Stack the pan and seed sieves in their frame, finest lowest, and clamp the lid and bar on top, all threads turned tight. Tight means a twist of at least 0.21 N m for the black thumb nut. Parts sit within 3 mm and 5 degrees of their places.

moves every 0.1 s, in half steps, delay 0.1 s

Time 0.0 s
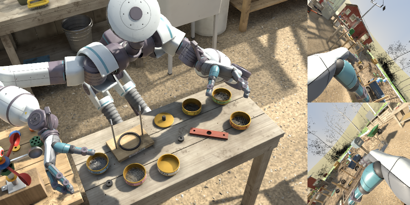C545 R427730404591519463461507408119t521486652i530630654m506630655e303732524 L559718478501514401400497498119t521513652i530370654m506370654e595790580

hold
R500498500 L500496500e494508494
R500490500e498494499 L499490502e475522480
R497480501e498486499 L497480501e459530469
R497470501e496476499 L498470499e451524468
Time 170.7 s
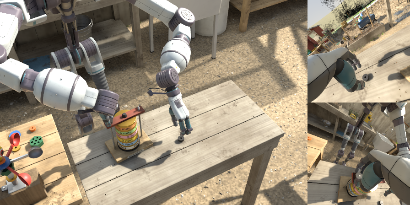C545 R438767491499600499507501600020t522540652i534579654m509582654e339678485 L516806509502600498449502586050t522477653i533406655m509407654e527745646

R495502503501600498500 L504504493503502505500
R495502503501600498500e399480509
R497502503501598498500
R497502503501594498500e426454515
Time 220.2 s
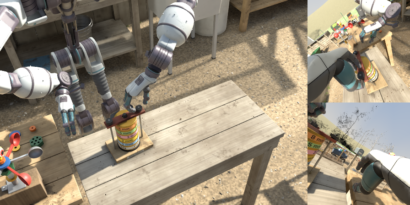C545 R392788496512579440516439423050t521523653i533593655m509593654e316694488 L468764512500600501579499562046t521475653i533409654m509408654e535662618

L498498499497452501500e469398486
L496502501497454501500
L498498499498458499500e424366447
L500494500500470500500e432398456
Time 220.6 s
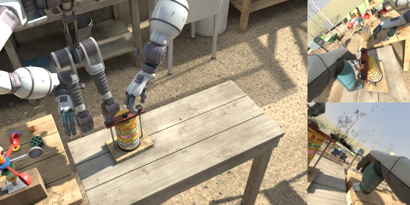C545 R392788496512579440516438423050t521523653i533593655m509593654e316694488 L468764512500600500554500584046t521475653i533409654m509408654e525639612

L499498502502480501500e454440471
L501500503502484501500
L499504504500484500500e498496499
L497500501500484500500
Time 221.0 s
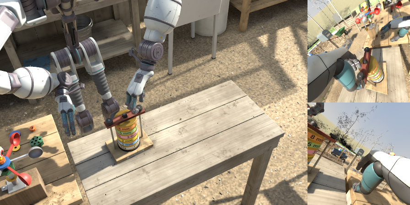C545 R392789496512579440516439423050t521523653i533593655m509593654e316694488 L468764512500600501542499591046t521475653i533409654m509408654e518630608

L500500500500482500500
L503498499500482500500
L503500499500482500500
L501502498500482500500
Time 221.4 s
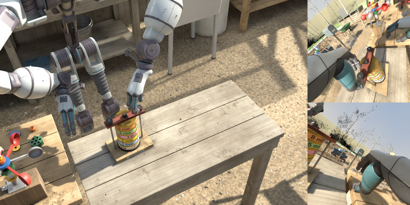C545 R392788496512579440516439423050t521523653i533593655m509593654e316694488 L468764512500600501530499595046t521475653i533409654m509408654e526640613

L500500500498482499500
L500500500500482500500
L500500500500484500500
L500502500500470500500
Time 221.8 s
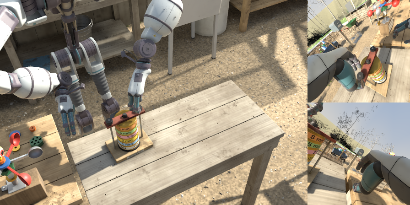C545 R392788496512579440516439423050t521523653i533593655m509593654e316694488 L468764512500600501518499598046t521475653i533409654m509408654e530647616

L499504502500440500500e517556499
L500502500499414502500e505554476
L499500497498398499500e485538447
L497498495500390500500e464524420
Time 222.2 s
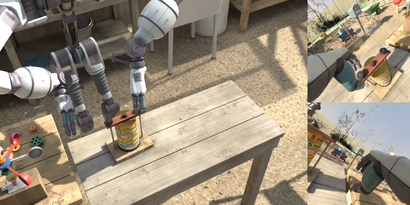C545 R392788496512579440516439423050t521523653i533593655m509593654e316694488 L469764512499600500463499593046t521475653i533409654m509408654e531657612

L495500496501388498500e450518403
L496506499503386499500e444520397
L498504499503386499500
L500500500503386499500e438522410
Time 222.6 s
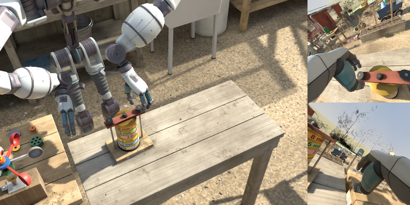C545 R391789496512579440516439423050t521523653i533593655m509593654e316694488 L469764512498600499407499538046t521475653i533409654m509408654e522662594

L499502502503386499500e436516417
L498500499503394499500
L497502501504432499500
L499502502504472499500
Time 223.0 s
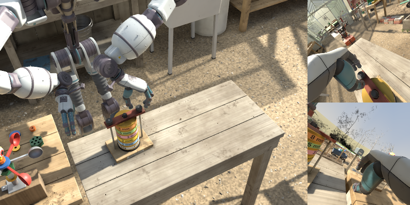C545 R391789496512579440516439423050t521523653i533593655m509593654e316694488 L469764512499600499404499470046t521475653i533409654m509408654e513667582

hold
hold
hold
hold
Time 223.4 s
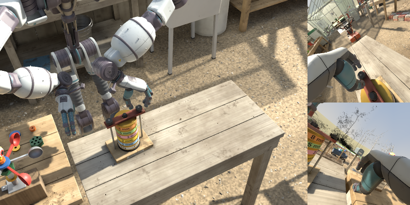C545 R392788496512579440516439423050t521523653i533593655m509593654e316694488 L469764512500600500405500468046t521475653i533409654m509408654e512667582

L499508496t500496500i500503500m500503500
L501516496t500492500i500506500m500506500e494502494
L501518498t500489500i500509500m500509500
L500512500t500490500i500510500m500511500
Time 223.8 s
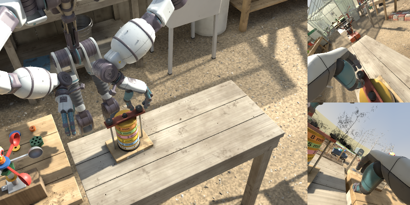C545 R392789496512579440516439423050t521523653i533593655m509593654e316694488 L469766512500600500405500468034t521468653i533414654m509414654e511668581

Lt500497499i500501500m500502500
L500504500500502500500t501486496i499506498m499506498
L500502500500516500500t503473490i499511496m499511495
L500504500500534500500t504465487i498516495m499515494
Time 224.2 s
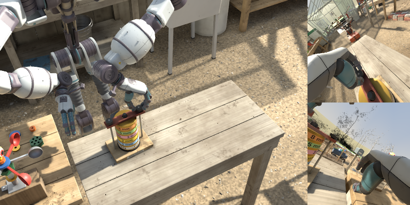C545 R391789496512579440516439423050t521523653i533593655m509593654e316694488 L469767512500600500404500472022t522462652i533420653m509419653e512668581

L502502501500564500500e521474527
L502502501498592499500i498516496m499516494
L502500501498606499500i498516495e544460562
L503500499498608499500t504467487
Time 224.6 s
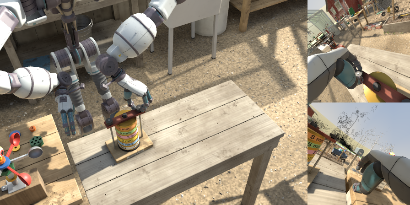C545 R391789496512579440516439423050t521523653i533593655m509593654e316694488 L468768512500600500404500528020t521461652i533421654m508420653e518662589

L503502499500608500500e552470583
L503500499500610500500
L501500498498610499500t504468487i498514495m500514494e549478591
L500502500497608501500t504469488i498513496
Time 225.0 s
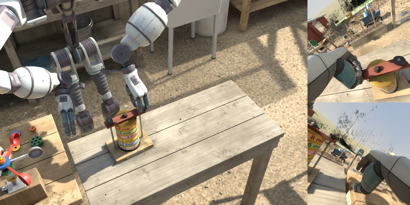C545 R392789496512579440516439423050t521523653i533593655m509593654e316694488 L469768512501600501451500587020t521461652i533421653m508420654e528657606

L500500500497604501500e524468564
L498500499499600502500t505470489m500514494
L497500497499574502500t504471489
L497500497499542504500
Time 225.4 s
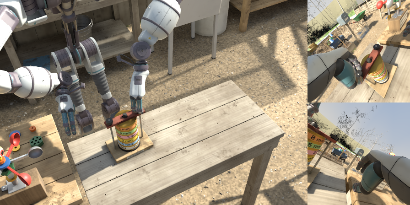C545 R392788496512579440516438423050t521523653i533593655m509593654e316694488 L469768512501600501515499599021t521461652i533421654m508420654e529647614

L497498497499522502500m500513495
L497498497499516502500i499512496
L495500496499516502500
L495500496500516500500
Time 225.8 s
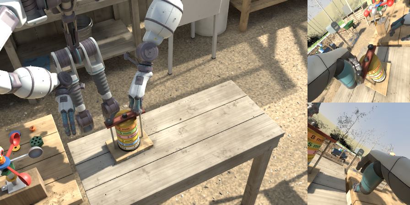C545 R392789496512579440516439423050t521523653i533593655m509593654e316694488 L469768512500600500527500596021t520462652i533421654m508420654e527643612

L495498496500516500500
L495500496500516500500t505472490
L495498496500516500500e468466474
L495500496500516500500e482480484
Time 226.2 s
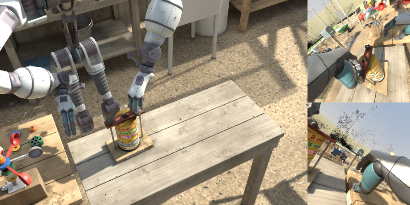C545 R392788496512579440516438423050t521523653i533593655m509593654e316694488 L469768512500600500540500592021t521462652i533421654m508420654e520634607

L497500497500516500500e495498494
L497500495498516499500
L497500495500516500500
L497502497500522500500t503472490m500511495
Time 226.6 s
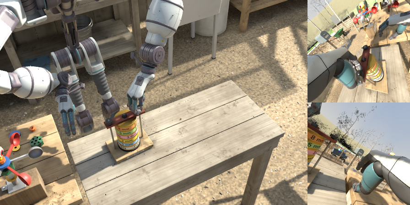C545 R392788496512579440516438423050t521523653i533593655m509593654e316694488 L469768512501600500550499587021t522462652i534421654m508421654e523639609

L499502497500532500500
L499502497499540502500
L499502497501542503500e539608529
L496502499501542503500
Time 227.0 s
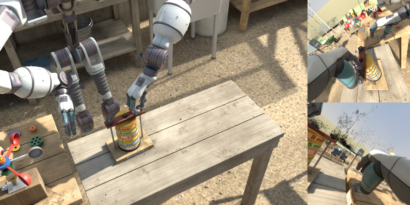C545 R392788497512579440516439423050t521523653i533593655m509593654e316694488 L469768512501600500568500573021t522462652i534421654m508421653e533657617

L496502499500552500500
L496504499500570500500e500582479
L496504499502584501500t503471489m500512495
L494504498503596499500e471556432
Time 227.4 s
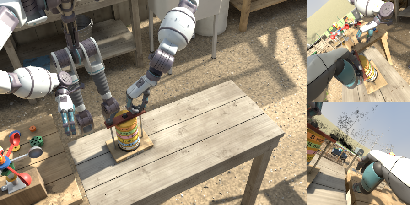C545 R392788496512579440516439423050t521523653i533593655m509593654e316694488 L469768512500600499595500531021t522462652i534421653m508421653e535677615

L494506500503604499500e457540416
L493504502503608499500t504470489i498513496
L493506502505608497500e440516402
L493506502505608497500
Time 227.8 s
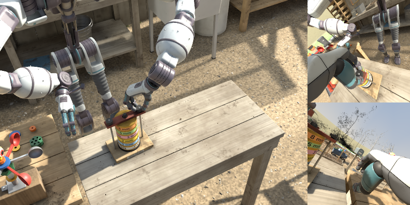C545 R392789496512579440516439423050t521523653i533593655m509593654e316694488 L469767511500600498591500459021t521462652i534422653m508421653e526683598

L493506502503610497500e436494409
L492506504503610497500e436476417
L494504505504604495500t502478493i498509497m500509497
L495502503503578497500t500493498i499503499m500502499e457482455
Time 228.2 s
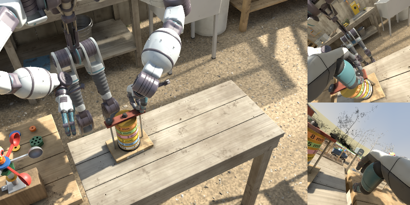C545 R392789496512579440516439423050t521523653i533593655m509593654e316694488 L469767511499600499538499407021t522462652i534421653m509421653e514680583

L497502503503550497500t499500500i500499500m500499500
L497498503501526498500t499500500
L496496505t499500500i500499500m500499500
L497486503i500499500m500498500
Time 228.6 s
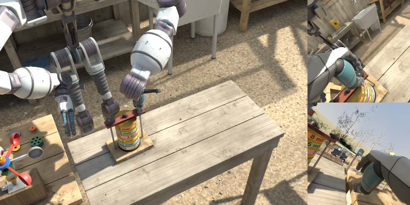C545 R392789496512579440516439423050t521523653i533593655m509593654e316694488 L469767511499600499515499401026t523466653i534420654m509420653e511678580

L497478503503490499500t499501499i500497500m500496500
L499482502503450499500t498506499i500492500m500492500e519496520
L501494503500410500500t499510500i500489501m500490501e540508541
L504502501499388502500i500492501e556512563
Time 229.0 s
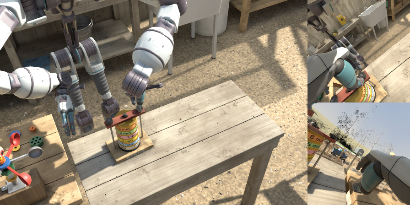C545 R391789496512579440516439423050t521523653i533593655m509593654e316694488 L468764512501600500545499411039t521471653i534413654m509412653e515678583

L506500502499384504500
L504500501499384504500e565502589
L501500503499386504500
L500496500497386503500e559480600
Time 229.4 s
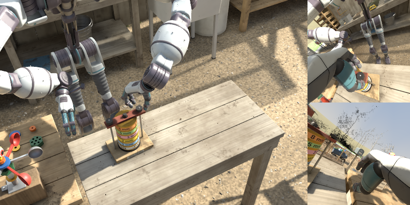C545 R392788496512579440516438423050t521523653i533593655m509593654e316694488 L469764512502600501596498472047t521476653i534409654m509409654e527678600

L500498500497388503500e552470598
L500496500496396505500e539456583
L500498500496406505500
L500498500496420505500e510432543
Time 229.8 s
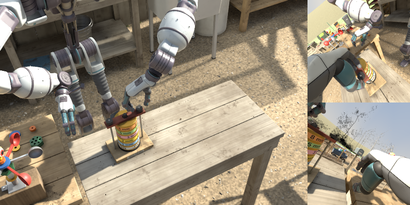C545 R392789496512579440516439423050t521523653i533593655m509593654e316694488 L469765512501600501590499544047t521476653i534409654m509409654e535669615

L498496499497438503500
L498496499497448501500
L496502501497452501500e464396481
L496498499497454501500
